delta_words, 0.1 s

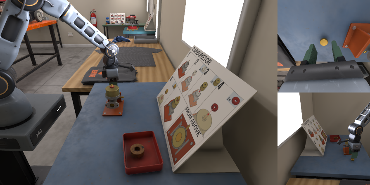R -132 377 753, 2 100 1, 21 0 -98, 45. Camera 427, 0 48 88, 100 0 0

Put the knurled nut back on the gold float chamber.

R down 14 tipaway 0 close 5
